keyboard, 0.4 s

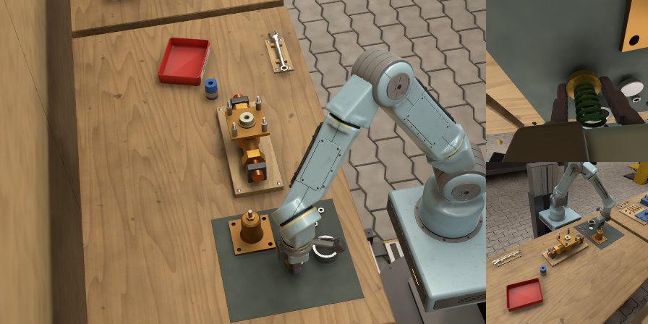R 51 1449 899, 1 100 0, -18 0 98, 45. Base. Camera 1480, -4 77 64, 100 5 0

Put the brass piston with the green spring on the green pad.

> f8 s1 x9
